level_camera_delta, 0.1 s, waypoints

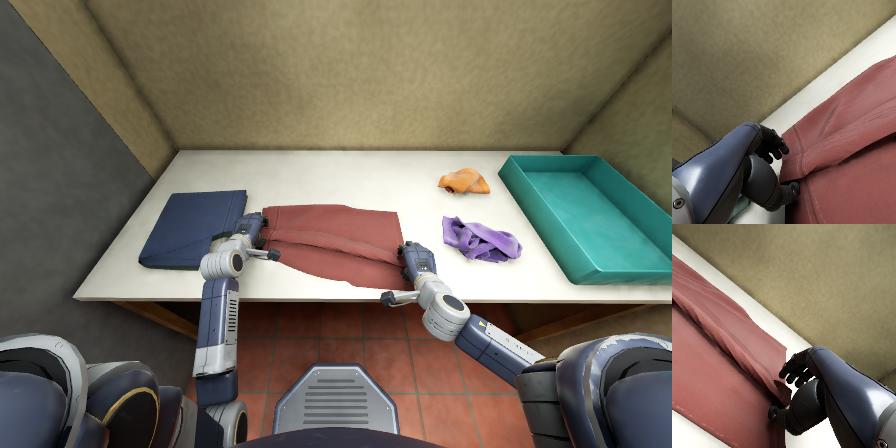R 195 591 322, 0 91 42, 0 -42 91, 42, tips 15 18 124, 21 75 125, 4 75 125, -12 75 121, -27 77 109. L -233 591 429, 0 91 42, -1 42 -91, 43, tips 15 -18 124, 21 -76 125, 4 -76 125, -13 -75 121, -27 -77 109. Base. Head 0 52. Camera 621, 0 79 62, 100 0 0

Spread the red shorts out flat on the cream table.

R500497492495500500501t500500500i500500499m499500500r500500500l500500500 L501497492495500500499t499500500i500501500m500500500r500500500l500500500 B500500500 E497501
